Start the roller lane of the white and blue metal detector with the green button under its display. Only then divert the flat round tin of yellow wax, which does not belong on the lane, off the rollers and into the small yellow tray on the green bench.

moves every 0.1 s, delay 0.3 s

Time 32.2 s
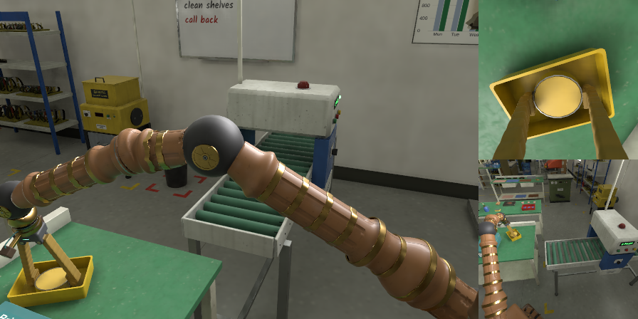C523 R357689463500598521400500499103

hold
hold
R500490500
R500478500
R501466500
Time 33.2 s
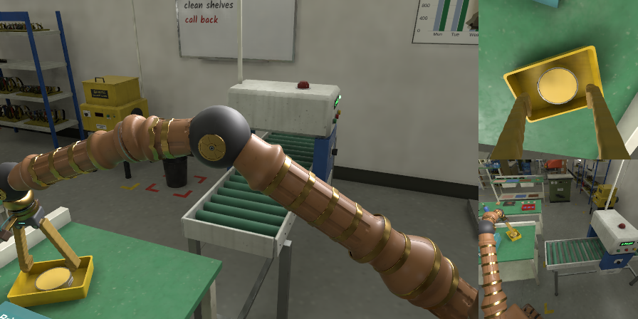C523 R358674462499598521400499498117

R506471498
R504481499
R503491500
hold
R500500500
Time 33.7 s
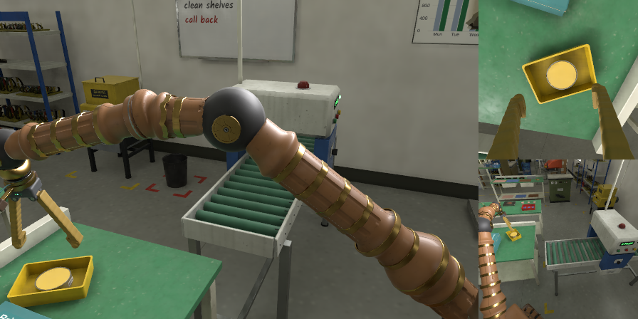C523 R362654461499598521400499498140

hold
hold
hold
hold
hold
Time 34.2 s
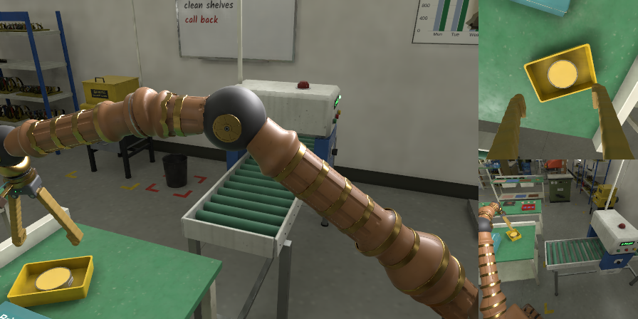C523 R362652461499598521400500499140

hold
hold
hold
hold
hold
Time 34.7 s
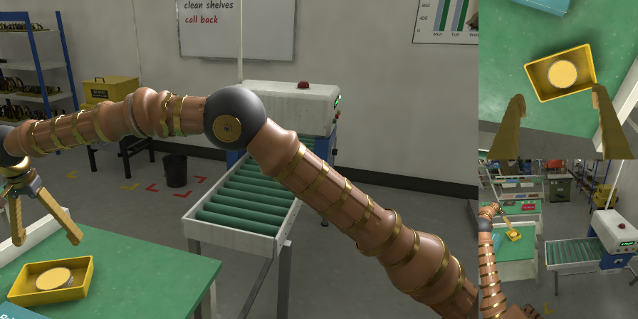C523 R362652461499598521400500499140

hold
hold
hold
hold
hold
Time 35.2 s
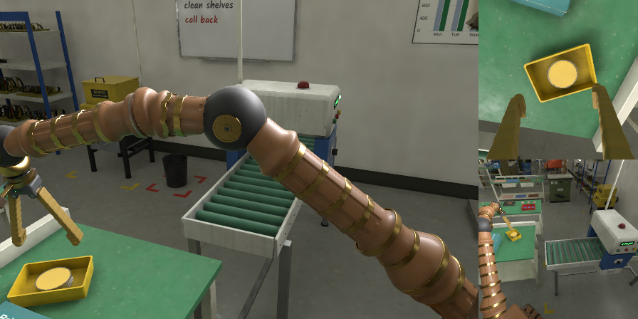C523 R362652461499598521400500499140

hold
hold
hold
hold
hold
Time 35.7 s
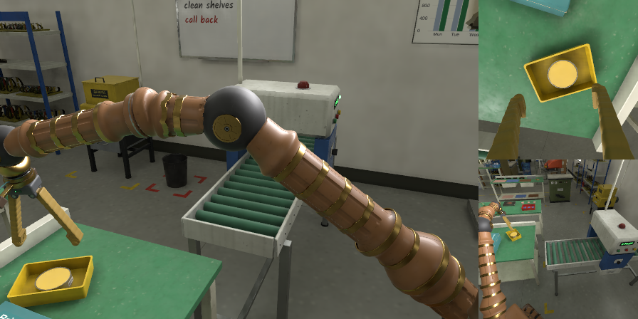C523 R362652461499598521400500499140

done
